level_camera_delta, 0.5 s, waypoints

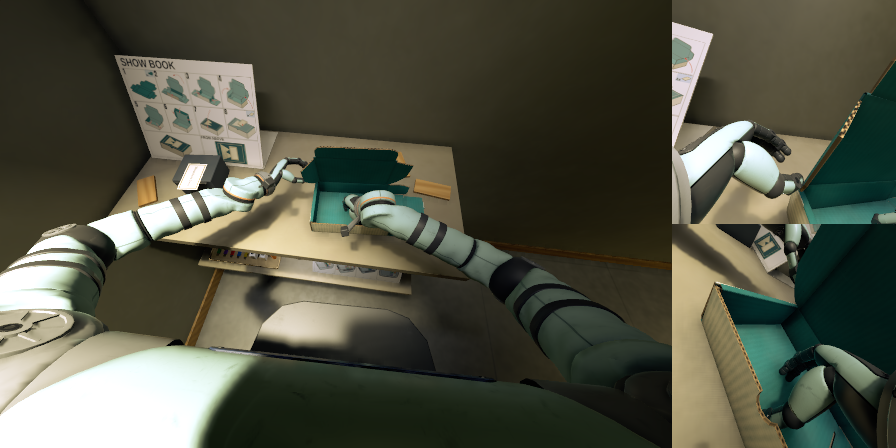R 42 588 344, 0 100 0, -35 0 94, 50, tips 13 8 105, 18 70 105, 3 70 105. L -89 508 443, 87 48 13, 8 13 -99, 27, tips 13 -22 104, 18 -62 105, 3 -62 105. Base. Head 6 56. Camera 602, -1 88 48, 100 1 0

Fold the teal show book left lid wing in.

R502512500499500500502t499501500i500503500m501502502 L520495490507535505511t499511501i500500499m500500500 B500500500
